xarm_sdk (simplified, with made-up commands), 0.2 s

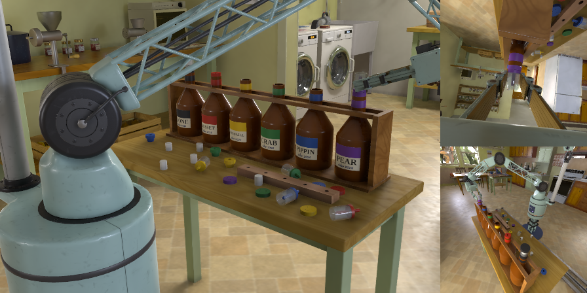R 895 -134 311, -6 94 -34, -100 -6 -1, 36. Camera -404 -779 586, 68 66 -32, 69 -73 -3
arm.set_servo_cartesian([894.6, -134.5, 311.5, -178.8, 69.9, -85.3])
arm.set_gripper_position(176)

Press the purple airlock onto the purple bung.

arm.set_servo_cartesian([894.7, -134.5, 311.0, -179.8, 68.5, -86.1])
arm.set_gripper_position(245)
